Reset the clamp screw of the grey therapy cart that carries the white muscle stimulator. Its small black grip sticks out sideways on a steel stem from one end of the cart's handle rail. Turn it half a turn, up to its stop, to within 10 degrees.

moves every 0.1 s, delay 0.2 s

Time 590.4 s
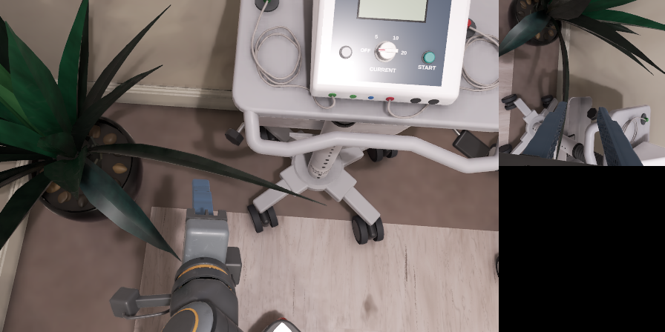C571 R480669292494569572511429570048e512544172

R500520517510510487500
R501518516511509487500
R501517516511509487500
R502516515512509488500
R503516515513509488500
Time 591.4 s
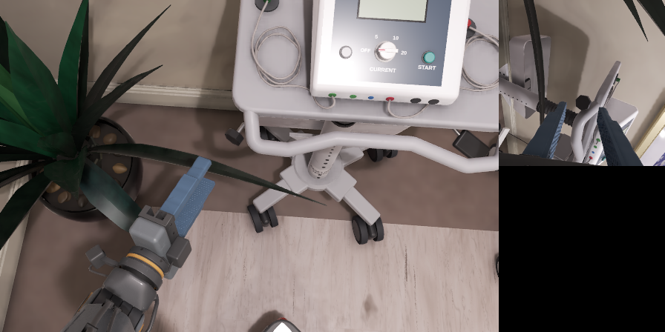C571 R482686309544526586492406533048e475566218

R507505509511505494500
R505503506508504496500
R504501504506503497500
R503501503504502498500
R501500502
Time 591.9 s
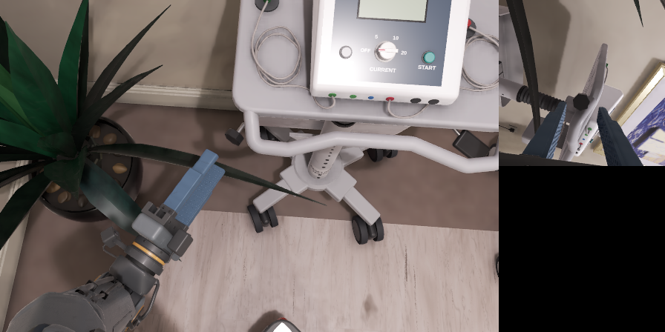C571 R485689315555502584482403514048e463585233

hold
hold
R501500500
R503500503
R504500507
R506501510
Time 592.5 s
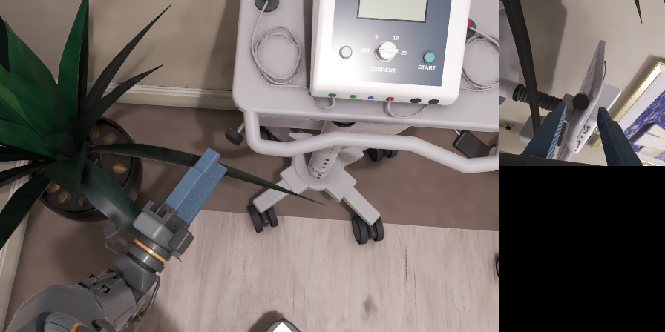C571 R486689316555500583482403513048e463587234

R508501512501501500500
R509500513
R508500513
R507500511
R506500508
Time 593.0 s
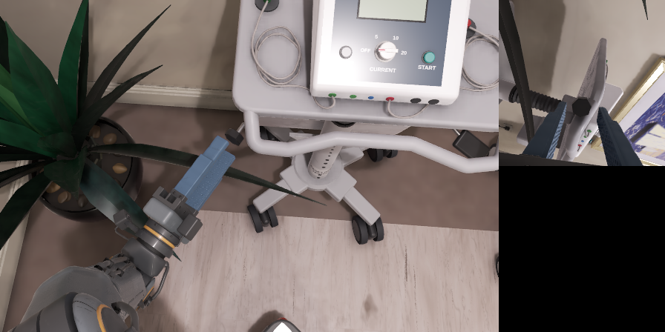C571 R490690322556500583482402512048e467588238

R504500505
R502500504
hold
hold
R500500499500500499460
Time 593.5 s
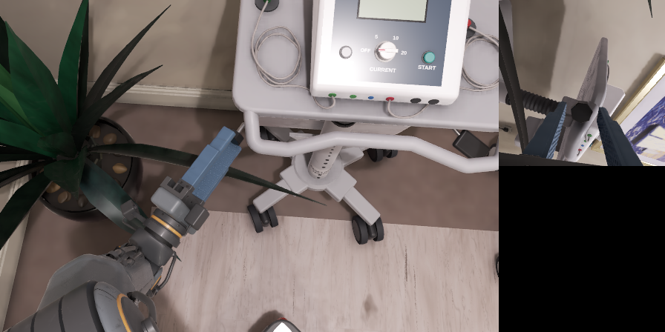C571 R492690325556500583482402512048e468588240

R500500500500500499460
R500500500500500500460
hold
hold
R500500500499500500468
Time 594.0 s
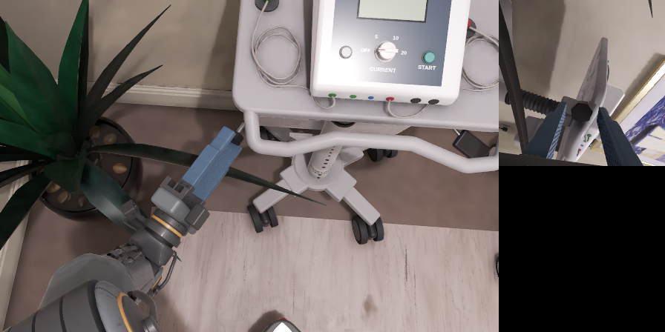C571 R492690325556499583481403512032e468589240

R500500500499500499500
R500500500495500494500
R500500500490500487500
R500500500484500478500
R500500500478501470500
R500500500474501463500
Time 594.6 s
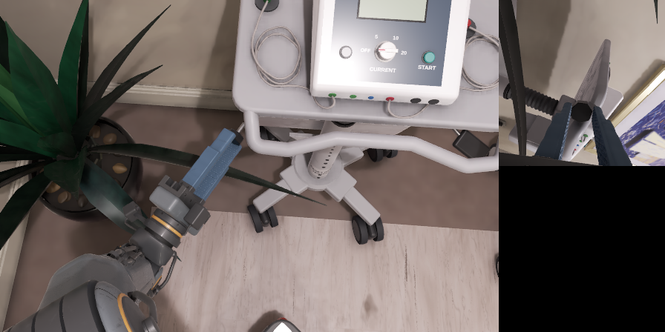C571 R492690325556499583468408521032e468589240

R499501500471500458500
R500501500469500456500
R500501500469501456500
R500501500469501456500
R500501500469501456500
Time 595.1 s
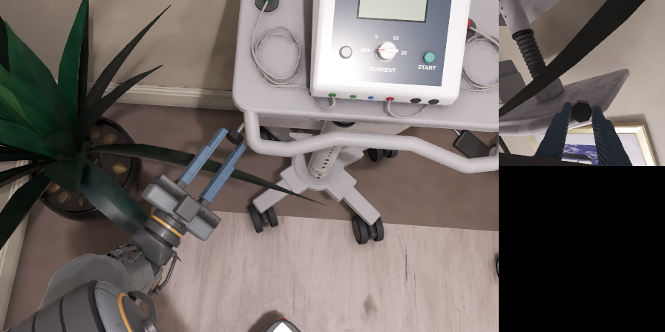C571 R492690325556499583420473554032e468589240

R500501500469501456500
R500501500469501456500
R500501500469502456500
R500501500470502456500
R500500500472501458500
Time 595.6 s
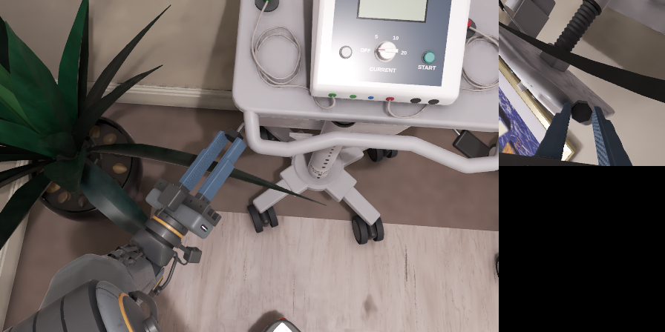C571 R492690325555500583438567541032e469588240

R500500500474501462500
R500500500478501468500
R500500500482501474500
R500500500486500480500
R500500500490500485500
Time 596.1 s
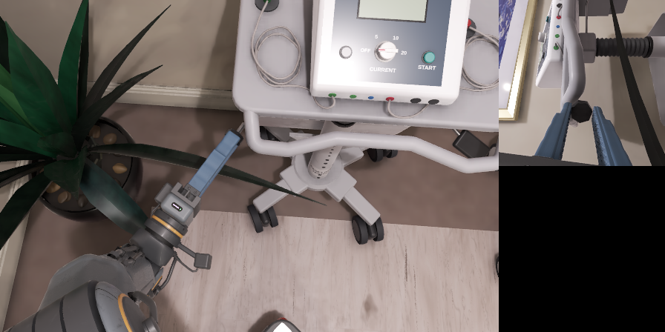C571 R492690325556500583500600500032e468588240

R500500500493500489500
R500500500495500493500
R500500500497500496500
hold
hold
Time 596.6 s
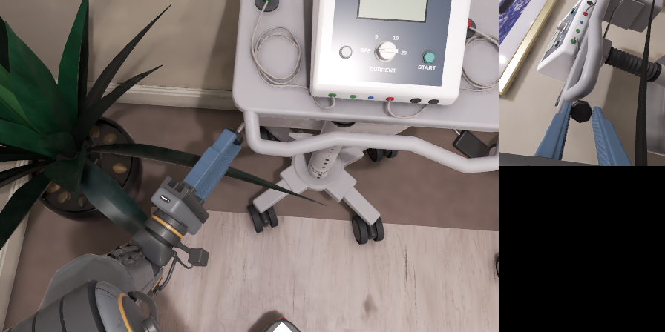C571 R492690325556500583521597486032e468589240

R500500500499500499518
hold
hold
hold
R499500499500500499525
R496500495
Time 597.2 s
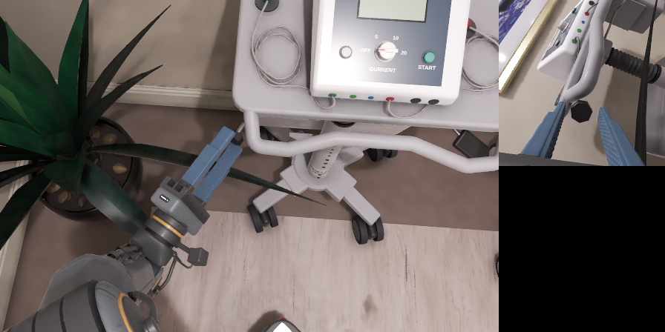C571 R492690325556500583522596485050e468588240

R493500490
R487500482
R483501475
R479500470
R478500468
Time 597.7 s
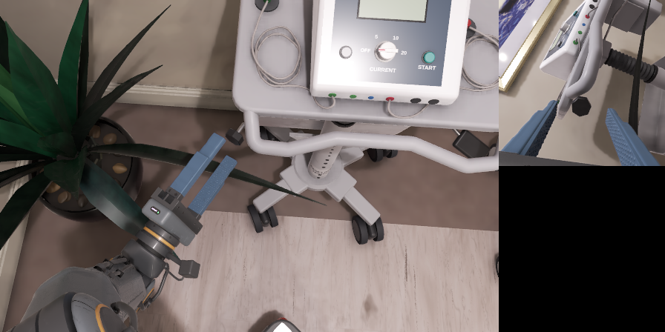C571 R487690317556499583522596486075e463588236

R480500472
R485500477
R489500484
R493500491
R498500496
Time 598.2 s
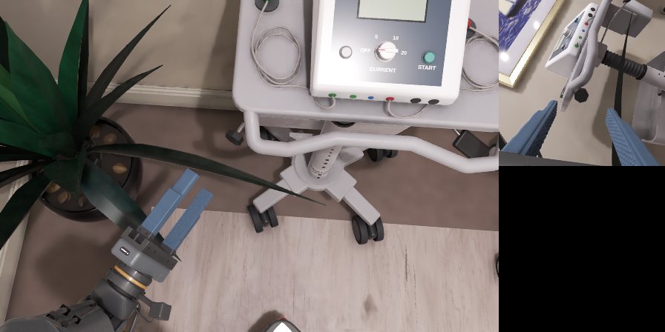C571 R477690303556499583523596486075e454587227

R499500499
hold
hold
hold
hold
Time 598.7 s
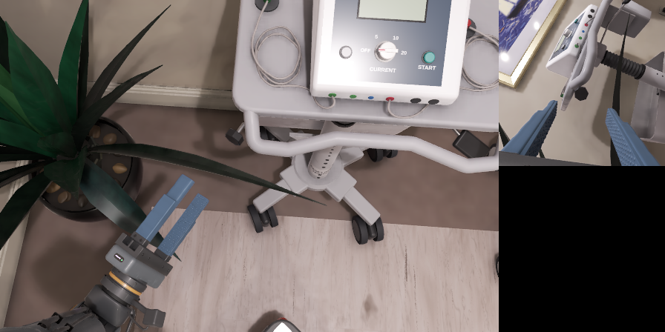C571 R476690302556499583523596486075e453587227

hold
hold
hold
hold
hold
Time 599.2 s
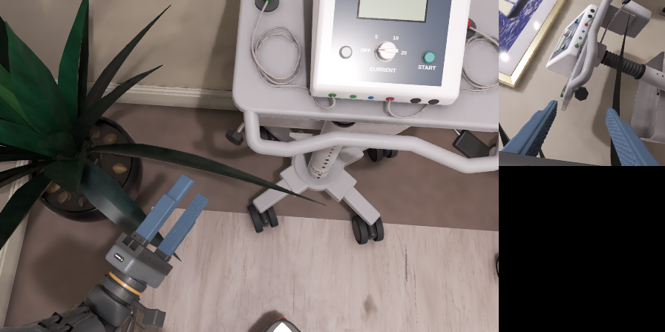C571 R476690302556499583523596486075e453587227

hold
hold
hold
hold
hold
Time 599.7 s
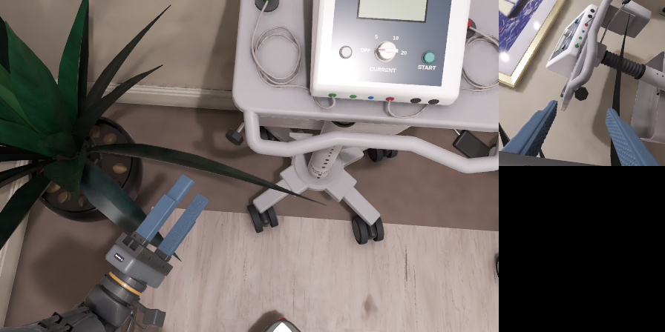C571 R476690302556499583523596486075e453587227

done
